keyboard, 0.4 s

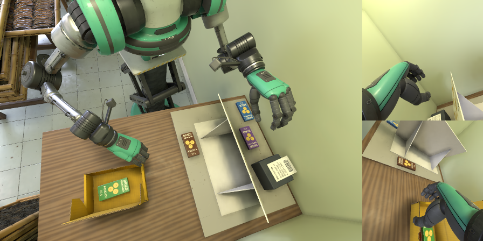R -104 638 148, -2 100 -8, 97 0 -23, 63, tips 15 7 124, 21 86 125, 4 86 125, -13 87 121, -28 88 109. L 282 383 185, 29 71 -64, -29 71 65, 42, tips 14 -19 124, 21 -75 125, 4 -75 125, -12 -76 122, -27 -78 109. Base. Camera 1606, 11 91 41, 99 -12 0

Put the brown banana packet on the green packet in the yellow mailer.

R> d76 r3 w17 i3 q14 L> x1
